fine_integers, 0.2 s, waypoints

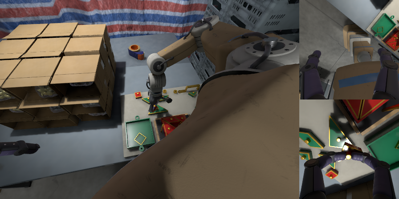R 281 -342 112, 2 0 -100, -24 97 -1, 7, tips 0 -13 129, 0 11 130. L 254 128 502, 0 0 -100, 0 -100 0, 126, tips 0 75 146, 0 -74 147. Base. Head -48 56. Camera 63 -55 729, 37 -42 -83, -74 -67 0
28148,-34175,11212,-3701,31035,-105,746,0,-1347,12888,0,1059,12992,25350,12766,50240,31415,3,-39,12610,0,7456,14602,0,-7400,14658,0,0,0,-8389,9769

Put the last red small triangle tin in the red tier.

22374,-35086,11158,3775,31118,-46,0,0,-817,12609,0,199,12551,25350,12766,50276,31411,5,-21,12610,0,7456,14602,0,-7400,14658,-4,-3,0,-8382,9768
